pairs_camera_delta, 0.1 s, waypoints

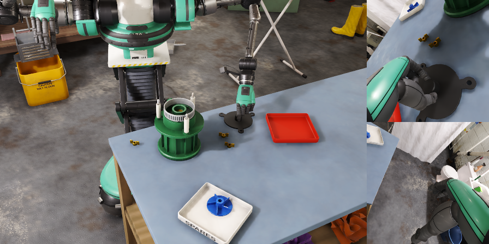R -439 -287 1250, -1 79 61, 13 61 -78, 96, tips 15 -12 123, 21 106 124, 4 106 125, -13 107 122, -28 104 102. L 238 -26 1567, -1 79 61, 13 -61 78, 14, tips 16 -27 124, 16 -67 126, 7 -45 63, -10 -43 56, -22 -42 51. Base. Camera 1782, 1 -79 -61

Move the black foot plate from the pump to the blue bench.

R: position x=+0 y=+0 z=+0 | L: position x=+0 y=-1 z=+0 grip=-1 thumb thumb_x=+0 thumb_y=+1 thumb_z=+0 index index_x=+0 index_y=+0 index_z=+0 middle middle_x=+0 middle_y=+0 middle_z=+0 ring ring_x=+0 ring_y=+0 ring_z=+0 little little_x=+0 little_y=+0 little_z=+0 | base forward=+0 left=+0 turn_left=+0.0
